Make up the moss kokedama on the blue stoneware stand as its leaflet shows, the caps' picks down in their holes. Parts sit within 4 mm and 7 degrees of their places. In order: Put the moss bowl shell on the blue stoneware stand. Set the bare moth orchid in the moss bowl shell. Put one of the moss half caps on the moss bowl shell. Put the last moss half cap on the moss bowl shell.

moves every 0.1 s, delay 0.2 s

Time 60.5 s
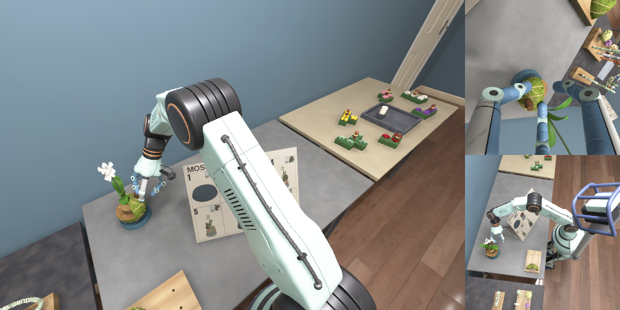C543 R424649354471588461425454452040t500472646i524514646m476514647e489545323

R516508436499497498500
R512508437
R510508436499498498500
R510508437499498497500
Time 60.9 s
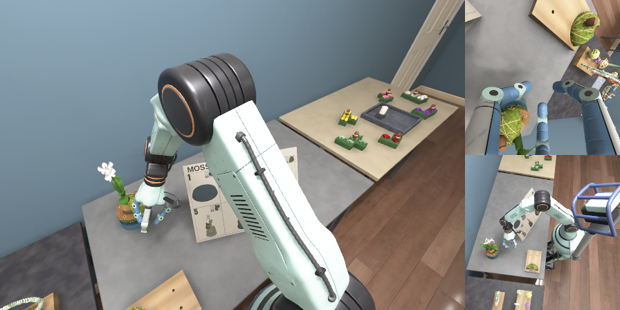C543 R434652327475588460425456451040t500472646i524514646m476514647e493533311

R509508438499499497500
R508508438499499497500
R507507443499499497500
R507505453500499498500
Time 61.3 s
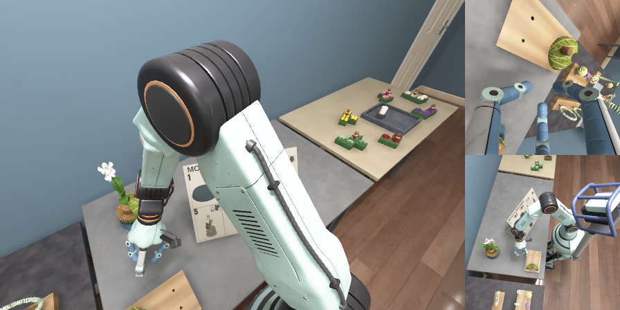C543 R439656299478589459425458449040t500472646i524514646m476514647e493527300

R506503468500499498500
R503502482
R501501492
hold
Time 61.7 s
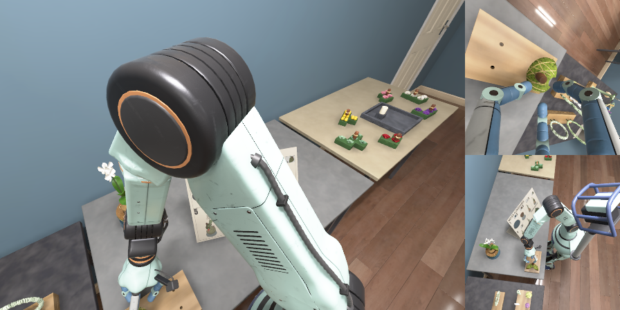C543 R442658279482589459424461448040t500472646i524514646m476514647e491525291

hold
R500500500
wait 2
R499505499
R498511498
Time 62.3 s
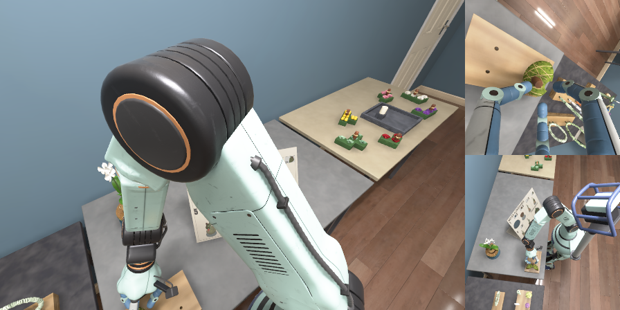C543 R442658276483589459424461448040t500472646i524514646m476514647e491525290

R497517496t500502500i498498500m503498499
R497521495i499499500m502499500
R498519496i498498499m503498499
R499515497t500499500i500501500m500501500
